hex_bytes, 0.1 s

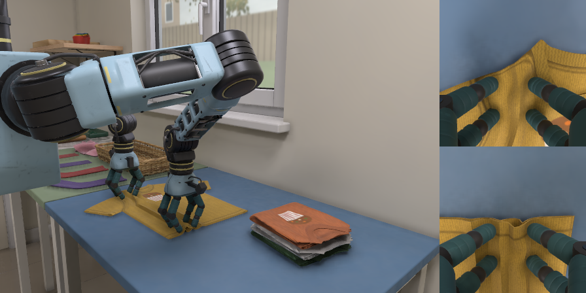R -93 376 840, 0 100 0, -75 0 -66, 29, tips 19 -24 131, 19 22 131, -19 22 131, -19 -24 131. L -296 376 1067, 0 100 -1, 75 0 66, 28, tips 19 22 131, 19 -22 131, -19 -21 131, -19 22 131. Base. Camera 392, 0 21 98, 100 -1 0

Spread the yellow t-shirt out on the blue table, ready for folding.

800800800800800800FFF8008537DB8007987C08007967C18008707C1800800800800800800FFF8007CE7F380084B7E18008487E18007B87E1800800800
